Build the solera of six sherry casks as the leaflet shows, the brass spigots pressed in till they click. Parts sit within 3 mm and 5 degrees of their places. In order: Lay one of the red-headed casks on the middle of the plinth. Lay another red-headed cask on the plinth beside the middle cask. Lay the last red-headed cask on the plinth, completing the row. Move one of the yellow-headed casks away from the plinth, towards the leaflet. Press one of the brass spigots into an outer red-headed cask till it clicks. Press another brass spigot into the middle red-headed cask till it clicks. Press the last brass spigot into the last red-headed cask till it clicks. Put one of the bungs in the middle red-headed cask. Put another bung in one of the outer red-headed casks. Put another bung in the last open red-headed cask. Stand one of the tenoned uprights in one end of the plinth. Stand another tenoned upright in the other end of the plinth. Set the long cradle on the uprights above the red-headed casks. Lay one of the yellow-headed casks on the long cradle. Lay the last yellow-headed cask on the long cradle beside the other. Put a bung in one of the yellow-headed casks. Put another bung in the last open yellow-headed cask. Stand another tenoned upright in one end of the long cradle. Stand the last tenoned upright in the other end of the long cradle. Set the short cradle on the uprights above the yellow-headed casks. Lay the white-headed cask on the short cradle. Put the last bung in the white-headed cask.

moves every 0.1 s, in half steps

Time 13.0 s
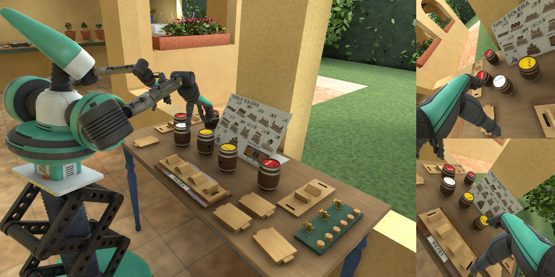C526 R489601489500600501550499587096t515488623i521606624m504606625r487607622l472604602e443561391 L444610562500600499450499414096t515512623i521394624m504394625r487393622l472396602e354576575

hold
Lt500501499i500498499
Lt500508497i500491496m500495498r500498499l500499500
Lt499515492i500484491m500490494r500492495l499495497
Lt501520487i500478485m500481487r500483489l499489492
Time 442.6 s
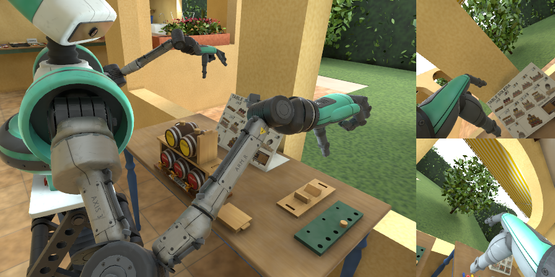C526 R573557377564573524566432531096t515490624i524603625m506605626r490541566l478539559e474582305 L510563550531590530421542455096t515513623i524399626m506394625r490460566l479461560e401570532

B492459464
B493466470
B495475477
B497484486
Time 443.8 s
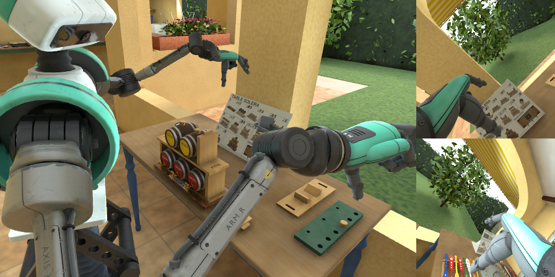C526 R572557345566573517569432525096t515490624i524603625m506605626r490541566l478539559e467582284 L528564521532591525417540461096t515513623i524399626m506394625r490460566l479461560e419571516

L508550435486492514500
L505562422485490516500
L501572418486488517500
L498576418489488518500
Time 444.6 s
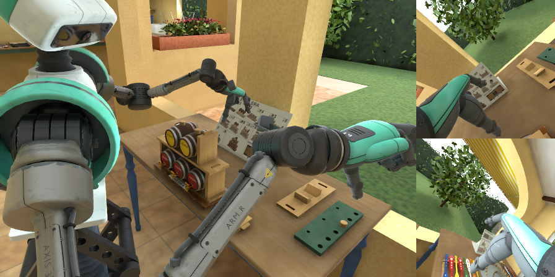C526 R573557345566573517569432525096t515490624i524603625m506605626r490541566l478539559e467581284 L528594489508599512418514444096t515513623i524399626m506394625r490460566l479461560e433582506

L498586426495490512500
L498588426496492511500
L499586428498494510500
L499588428499494508500
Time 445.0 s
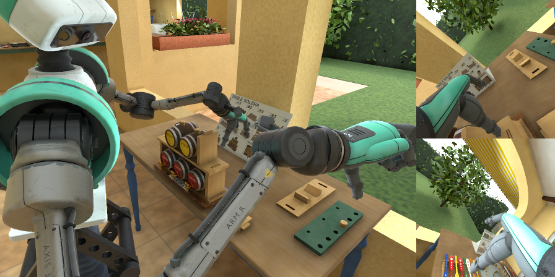C526 R573557345566573517569432525096t515490624i524603625m506605626r490541566l478539559e467581284 L527612473499600509421505439096t515513623i524399626m506394625r490460566l479461560e438589498

L497590429501494507500
L497590429501494507500e518532456
L497590432501494504500e516530455
L498592433501494502500e512530453
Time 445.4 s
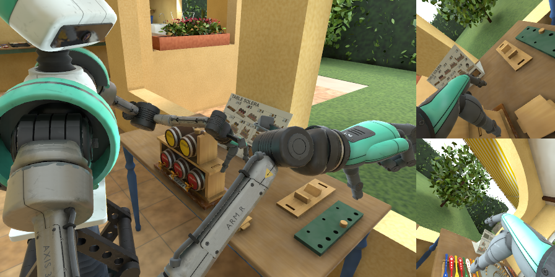C526 R573557345566573517569432525096t515490624i524603625m506605626r490541566l478539559e467582284 L526631459494599510424502435096t515513623i524399626m506394625r490460566l479461560e441596488

L497594434501494502500
L497594437501496502500
L496594443
L498588454502498499500
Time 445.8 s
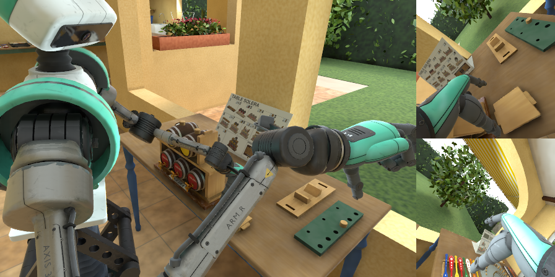C526 R573557345566573517569432525096t515490624i524603625m506605626r490541566l478539559e467581284 L525651446492599511426501433096t515513623i524399626m506394625r490460566l479461560e443603477

L497578469
L499558483
L499540493
L500520500
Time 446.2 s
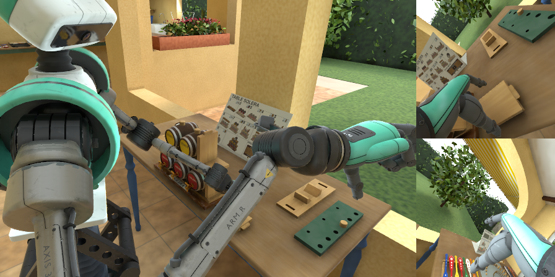C526 R573557345566573517569432525096t515490624i524603625m506605626r490541566l478539559e467581284 L525664441492599511426502432096t515513623i524399626m506394625r490460566l479461560e442606471

L500508500
L500502500
hold
hold
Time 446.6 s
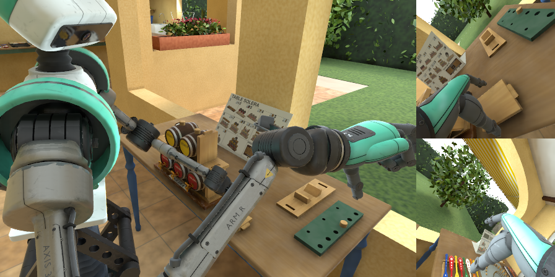C526 R573557345566573517569432525096t515490624i524603625m506605626r490541566l478539559e467582284 L525666441493599511426502432096t515513623i524399626m506394625r490460566l479461560e442606471

hold
hold
hold
L501500502
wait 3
L500504500
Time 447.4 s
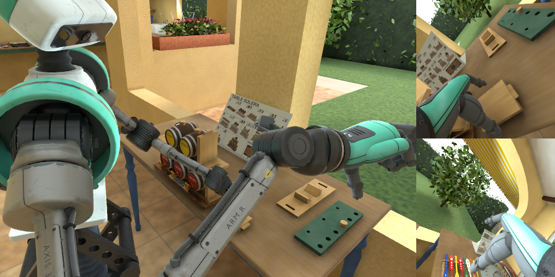C526 R573557345566573517569432525096t515490624i524603625m506605626r490541566l478539559e467582284 L525666441493599511426502432096t515513623i524399626m506394625r490460566l479461560e442606471

L498512501e504498499
L498524501501500502500e503498497
L498530504
L498530504
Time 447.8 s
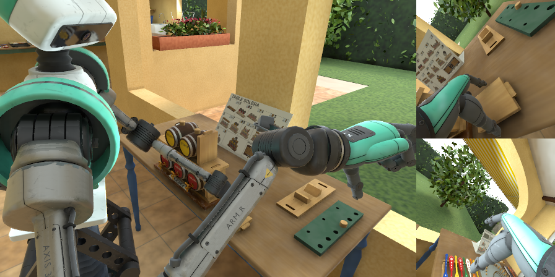C526 R573557345566573517569432525096t515490624i524603625m506605626r490541566l478539559e467581284 L525671442492599512426502432096t515513623i524399626m506394625r490460566l479461560e443606470

L498522504
L500514500
L500508500
hold
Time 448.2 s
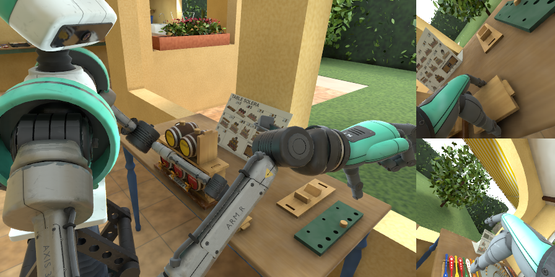C526 R573557345566573517569432525096t515490624i524603625m506605626r490541566l478539559e467581284 L525674442492599512426502432096t515513623i524399626m506394625r490460566l479461560e442607469

hold
Lt500497501i500500499m500503500
Lt500492501i500505499m500509500
Lt500489501i500505500m500513500
Lt500489500i500496498m500512500
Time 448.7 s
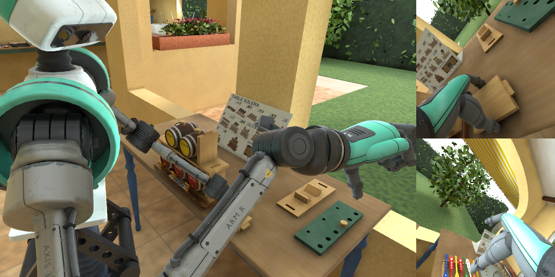C526 R573557345566573517569432525096t515490624i524603625m506605626r490541566l478539559e467581284 L525674442492599512426502432088t515506624i524403626m506403625r490460566l479461560e442607469

Lt500494502i500499501m500500501l500499499
Lt500482503i500506502m500506500r500500497l501500498
Lt501470502i499515503m500513500l501500497
Lt501468501i499515502m500516499r500500497l501500497
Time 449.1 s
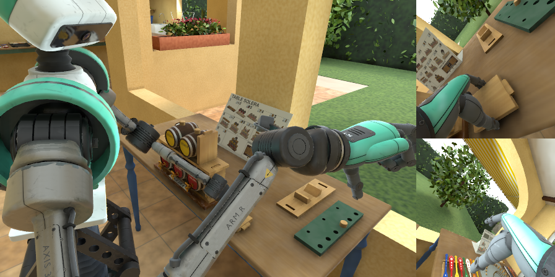C526 R572557345566573517569432525096t515490624i524603625m506605626r490541566l478539559e467581284 L525674442492599512426502432086t515502625i524402626m506402625r490460563l479461557e442607469

Lt501468500i499516502m500517499r500500497
Lm500517499r500500497l501500497
Lt501468500r500500497l501500498
Li499514502r500500497l500500498
Lr500499497l500500498
hold
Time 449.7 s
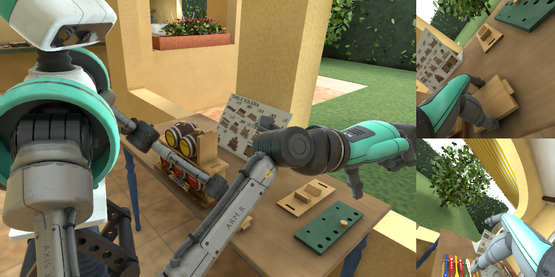C526 R572557345566573517569432525096t515490624i524603625m506605626r490541566l478539559e467581284 L525674442492599511426502432085t515502625i524402626m506403625r490460559l479461554e442607469

L500496500r500499498l500499498
L500492500
L500482500
L498472501r499499499l500499499
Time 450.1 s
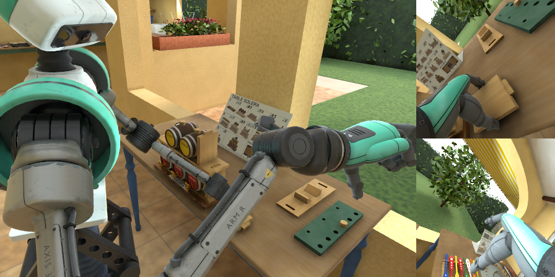C526 R573557345566573517569432525096t515490624i524603625m506605626r490541566l478539559e467582284 L525672442492599511426502432085t515502625i524402626m506403625r490459557l479460552e442607469

L498464501
L500460500
L500464500t500468500r500499499l500499499
L500472500
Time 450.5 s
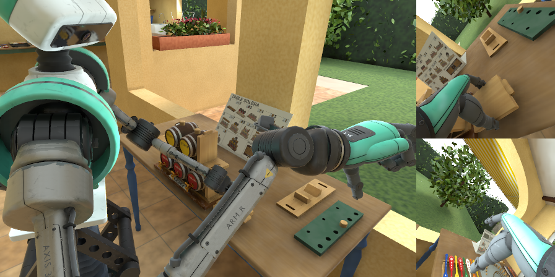C526 R573557345566573517569432525096t515490624i524603625m506605626r490541566l478539559e467581284 L525665442492599512426502432085t515502625i524402626m506403625r490458556l478459551e442606471

L500482500
hold
hold
hold
hold
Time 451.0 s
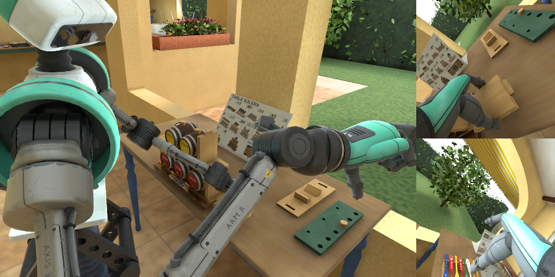C526 R573557345566573517569432525096t515490624i524603625m506605626r490541566l478539559e467581284 L525662442492599512426502432085t514502625i524402626m506403625r490458556l478458551e442605472

L506482508497500503500
L516462515494500505500
L530432529488500508500e522472523
L538410539483500511500e530460527
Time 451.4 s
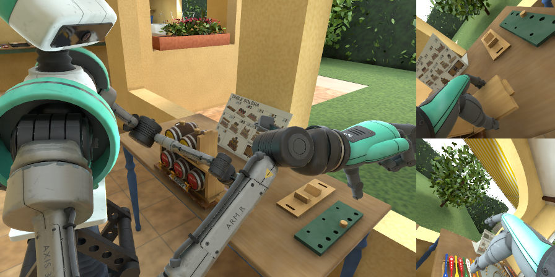C526 R573557345566573517569432525096t515490624i524603625m506605626r490541566l478539559e467582284 L528655445489599507426497432085t514502625i524402626m506403625r490458556l478458551e445603474

L539390546479500515500e533454527
L534384547473498518500e535452523
L526386546467498520500
L518394543463500521500
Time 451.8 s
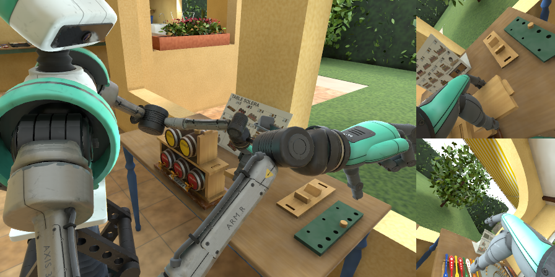C526 R573557345566573517569432525096t515490624i524603625m506605626r490541566l478539559e467582284 L535633454477597489429475434085t514502625i524402626m506403625r490458556l478458551e451593479

L511404538460500521500
L507412533460498518500
L502420530459496514500
L501426528457496511500
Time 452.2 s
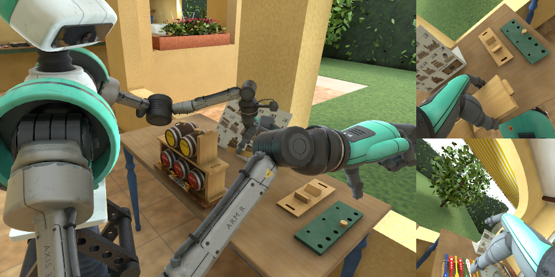C526 R573557345566573517569432525096t515490624i524603625m506605626r490541566l478539559e467582284 L536614460465585461434448445085t514502625i524402626m506403625r490458556l478458551e457585481

L496432529457496508500
L495434531457494505500t502469500r500499500
L493438535456492501500e495472531
L493440538456492498500e485470541
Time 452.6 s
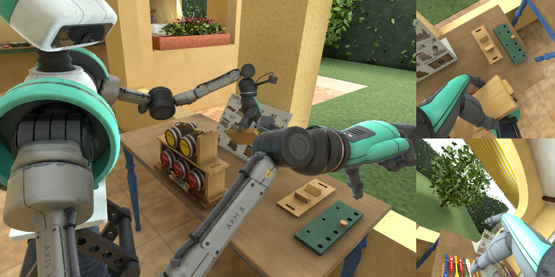C526 R573557345566573517569432525096t515490624i524603625m506605626r490541566l478539559e467582284 L535599465464567435438431462085t514502625i524402626m506403625r490457556l478458551e457579485

L491442545458488494500e478478545
L489446549458486491500e470490542
L487450556461484486500e462500542
L482454562463482481500e457510539
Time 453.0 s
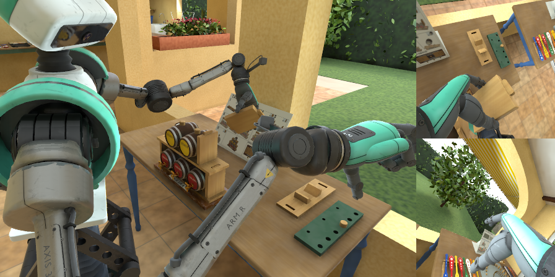C526 R573557345566573517569432525096t515490624i524603625m506605626r490541566l478539559e467582284 L534587474475547416436426478085t514502625i524402626m506403625r490457556l478458551e452576494

L477458569466480479500
L471462574469478476500
L465470579474476472500
L459474585478474471500
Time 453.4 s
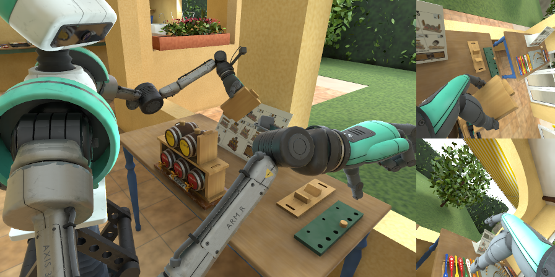C526 R573557345566573517569432525096t515490624i524603625m506605626r490541566l478539559e467581284 L529579489496530405427434483085t514502625i523402626m506403625r490457556l478458551e441582500

L452480588484472469500
L443486590488472468500
L432494589494472468500
L423500586498472467500
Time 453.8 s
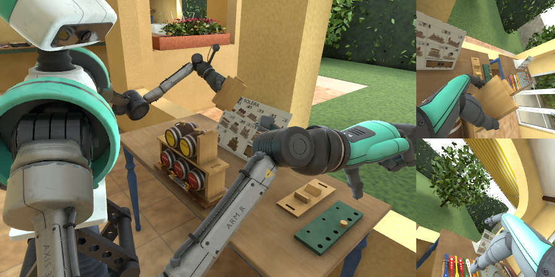C526 R573557345566573517569432525096t515490624i524603625m506605626r490541566l478539559e467581284 L519575508521520404418450472085t514502625i523402626m506403625r490457556l478458551e424590504

L414508581503470466500
L404516576506472466500
L395528565508474469500
L391540551509476471500
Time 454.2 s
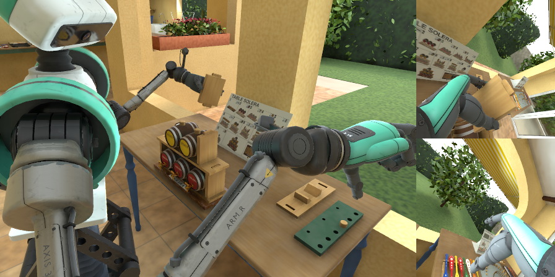C526 R573557345566573517569432525096t515490624i524603625m506605626r490541566l478539559e467581284 L500578525545515412417471452085t514502625i523402626m506403625r490457556l478458551e405601500

L391556535512478474500
L392566521512480477500
L397578506510484481500
L404588495510488484500
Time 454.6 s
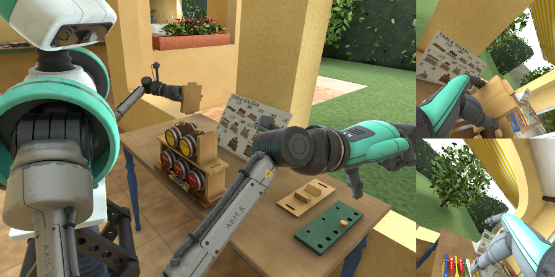C526 R572557345566573517569432525096t515490624i524603625m506605626r490541566l478539559e467581284 L478591531561514422423489438085t514502625i523402626m506403625r490457556l478458551e390612485

L416594485508492488500
L429594479505496490500
L451584479503498495500
L469568485502500496500
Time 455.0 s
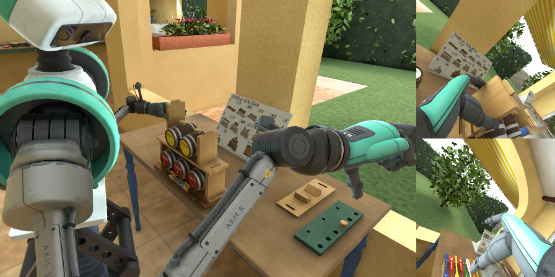C526 R572557345566573517569432525096t515490624i524603625m506605626r490541566l478539559e467581284 L463610528566513426426498433085t514502625i523402626m506403625r490457556l478458551e384618470

L487548490
L496532495
L502516499
L502506499
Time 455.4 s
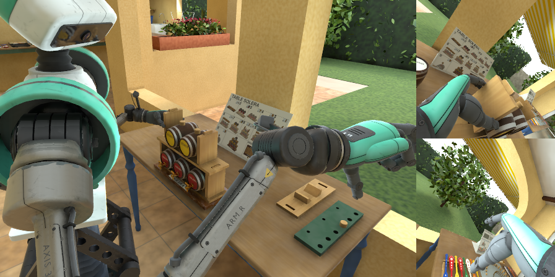C526 R573557345566573517569432525096t515490624i524603625m506605626r490541566l478539559e467581284 L461617527566513426426499433085t514502625i523402626m506403625r490457556l478458551e384618468

L500502500
L500500500
hold
Lm499518500
